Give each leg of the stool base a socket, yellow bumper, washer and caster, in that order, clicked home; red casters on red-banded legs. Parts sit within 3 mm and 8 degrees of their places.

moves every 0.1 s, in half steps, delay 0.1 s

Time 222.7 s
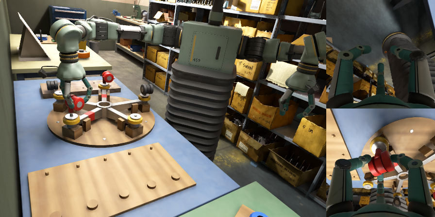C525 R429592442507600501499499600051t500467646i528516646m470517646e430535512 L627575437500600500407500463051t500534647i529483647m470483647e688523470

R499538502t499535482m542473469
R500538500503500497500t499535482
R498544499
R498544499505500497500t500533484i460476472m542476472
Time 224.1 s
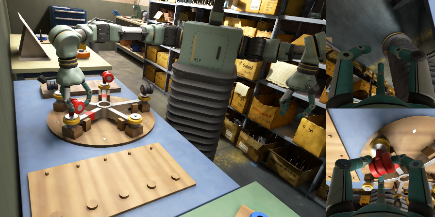C525 R429595442509600502500498600050t500470644i527519644m470519645e432537510 L627575437500600500407500463051t500534647i529483647m470483647e688523470

Rt500499500i500500501m500500501
Rt500498500i501501500m499501500
Rt500497500i502501500m498501500
hold
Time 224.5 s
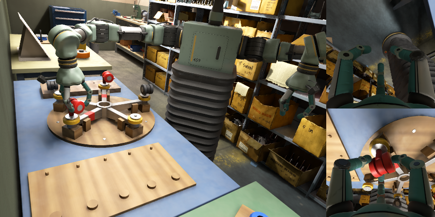C525 R429596442509600503499497600055t500467644i529520645m468521646e432537510 L627575437500600500407500463051t500534647i529483647m470483647e688523470

hold
hold
R501494502
R501478502
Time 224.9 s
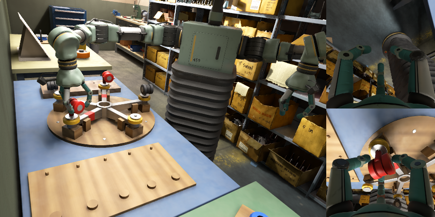C525 R429597442509600504499496600058t500465644i530521645m466522646e431537510 L627575437500600500407500463051t500534647i529483647m470483647e688523470

R499458502t500496501i504502500m497501500
R498432506t500493502i506502501
R494420513t500493502i506501501m496501501
R480426536500504500500t500495501i505500501
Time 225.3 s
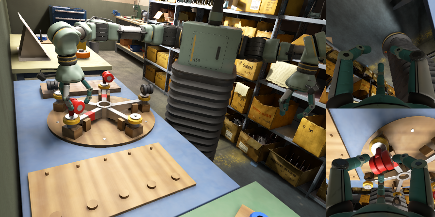C525 R428592442509600503499497600064t500462645i533522645m465522646e431534510 L627575437500600500407500463051t500534647i529483647m470483647e689523470

R462442562500512500500
R442464590499524502500t500498500
R431480607499534504500m500499500
R424494616499542504500
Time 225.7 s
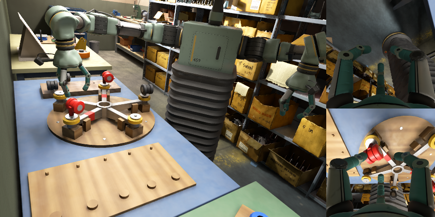C525 R423581449509600503505497600071t500457646i537522646m462523647e428529518 L627575437500600500407500463051t500534647i529483647m470483647e689523470

R423502620499544504500
R426508618499546504500
R426510618499546504500
R426514618499546504500
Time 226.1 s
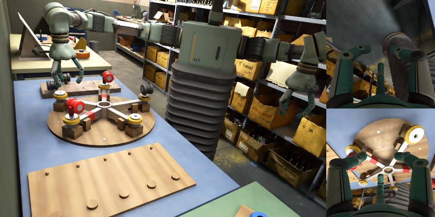C525 R411581468507600500528498596071t500456646i537522646m462522647e422530537 L627575437500600500407500463051t500534647i529483647m470483647e688523470

R424516618499546504500
R426520616499544504500
R426520616499544504500
R426522616499546504500
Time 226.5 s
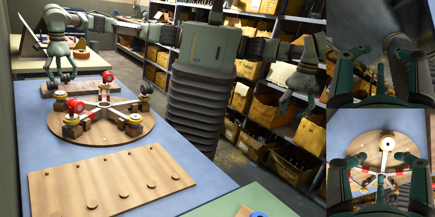C525 R400584485505600498550500587071t500456646i537522646m462522647e420533554 L627575437500600500407500463051t500534647i529483647m470483647e688523470

R426524616499546504500
R427528614499546504500
R427530614499544504500
R427534613499542504500
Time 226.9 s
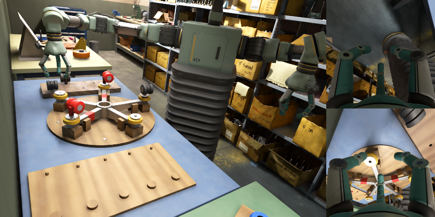C525 R386589506502600496572501569071t500456646i537522646m462522647e421535568 L627575437500600500407500463051t500534647i529483647m470483647e688523470

R430536609499538504500
R440538597499526504500
R451536580
R465530557
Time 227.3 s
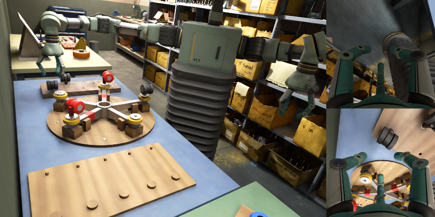C525 R374595523499600495586503552071t500456646i537522646m462522647e423536577 L626575437500600500407500463051t500534647i529483647m470483647e688523470

R480524536502502501500
R491516518506500500500
R498510508509500496500
R501504502509500498500
